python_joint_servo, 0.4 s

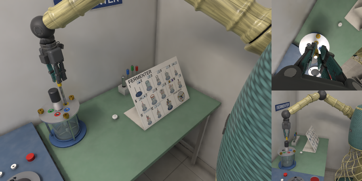R joints 119 1 33 66 -33 -62 121, 913 17 339, 0 0 -100, -100 -6 0, 17. Torso joints 749. Base. Camera 208 408 784, 46 -66 -59, -83 -56 -2
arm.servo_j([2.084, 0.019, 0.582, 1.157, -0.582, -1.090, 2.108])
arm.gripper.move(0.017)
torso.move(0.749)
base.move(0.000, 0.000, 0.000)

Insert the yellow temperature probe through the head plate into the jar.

arm.servo_j([2.075, 0.016, 0.572, 1.165, -0.585, -1.063, 2.112])
arm.gripper.move(0.000)
